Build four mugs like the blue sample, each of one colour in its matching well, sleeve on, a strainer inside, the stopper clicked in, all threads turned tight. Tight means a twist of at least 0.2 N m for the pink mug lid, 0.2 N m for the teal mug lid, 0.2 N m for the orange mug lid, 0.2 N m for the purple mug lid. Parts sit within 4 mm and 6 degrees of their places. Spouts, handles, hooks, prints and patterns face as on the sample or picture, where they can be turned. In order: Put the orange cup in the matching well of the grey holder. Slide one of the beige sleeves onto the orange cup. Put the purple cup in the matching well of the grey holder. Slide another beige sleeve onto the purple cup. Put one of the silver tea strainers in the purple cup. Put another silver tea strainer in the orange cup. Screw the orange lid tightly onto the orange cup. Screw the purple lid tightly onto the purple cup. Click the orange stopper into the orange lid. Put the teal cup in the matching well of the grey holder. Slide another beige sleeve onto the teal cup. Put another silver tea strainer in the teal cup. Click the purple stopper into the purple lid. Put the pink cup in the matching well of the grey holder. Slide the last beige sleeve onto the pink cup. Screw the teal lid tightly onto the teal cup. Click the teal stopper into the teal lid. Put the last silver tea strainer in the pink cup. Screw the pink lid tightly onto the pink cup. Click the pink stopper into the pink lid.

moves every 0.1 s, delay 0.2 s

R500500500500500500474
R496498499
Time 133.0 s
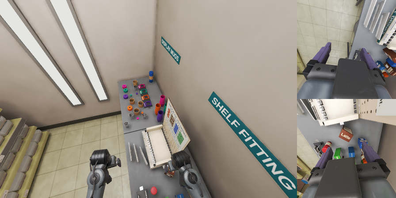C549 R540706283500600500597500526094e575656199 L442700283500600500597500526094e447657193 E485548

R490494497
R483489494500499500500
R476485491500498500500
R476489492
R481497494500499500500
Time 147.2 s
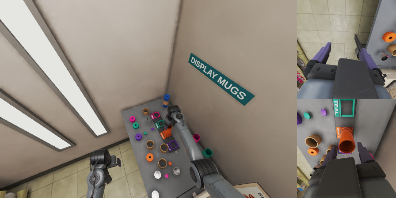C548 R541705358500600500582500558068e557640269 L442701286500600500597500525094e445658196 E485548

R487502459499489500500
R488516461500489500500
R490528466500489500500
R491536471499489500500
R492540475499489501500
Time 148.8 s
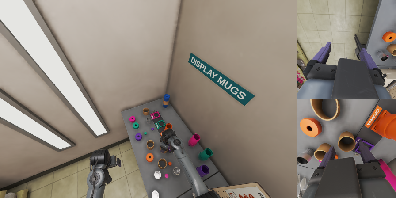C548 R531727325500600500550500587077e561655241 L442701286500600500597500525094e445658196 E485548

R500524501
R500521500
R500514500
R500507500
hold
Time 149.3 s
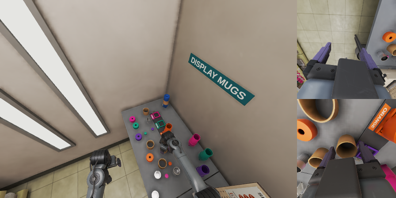C548 R531737325500600499550500587077e561654245 L442701286500600500597500525094e445658196 E485548

hold
R500500500500500500481
hold
hold
hold
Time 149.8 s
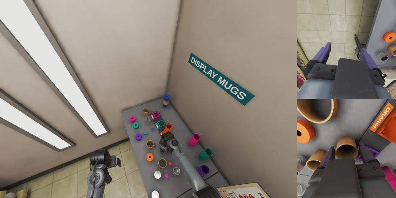C548 R531739325500600500550500587076e561653245 L442701286500600500597500525094e445658196 E485548

hold
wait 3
R500492500500500500492
R500483502
R502472507
R504462513
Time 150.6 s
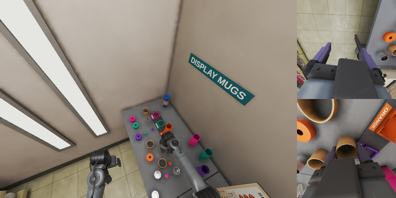C548 R531736325500600500550500587062e561654245 L442701286500600500597500525094e445658196 E485548

R505455518
R505453520
R506453521
R506454520
R506454521
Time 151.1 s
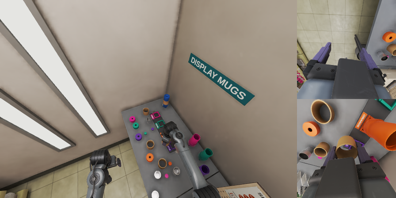C548 R534714333500600500550500587061e559653246 L442701286500600500597500525094e445658196 E485548

R506456522
R508465527
R509477531
R510492534
R510503533
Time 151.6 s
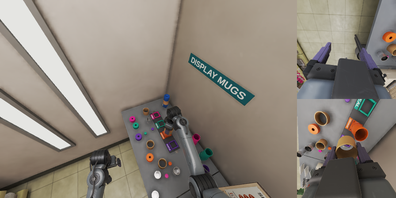C548 R538692347500600500550500587061e556648257 L442701286500600500597500525094e445658196 E485548

R508510523
R504511512
R501508504
R500503501
hold
